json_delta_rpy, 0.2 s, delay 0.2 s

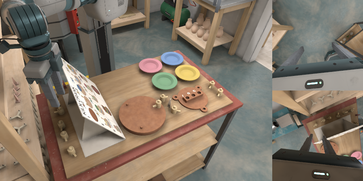R 559 -728 1172, -2 0 -100, -59 81 1, 44. L 512 732 987, 0 0 -100, 50 -86 0, 128. Base. Camera 1039 -910 1640, -45 55 -70, 77 63 -1

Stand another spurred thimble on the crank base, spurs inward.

{"right": {"position": {"x": -0.4, "y": -2.2, "z": -40.2}, "rotation": {"roll": -0.2, "pitch": 0.1, "yaw": -0.9}}}
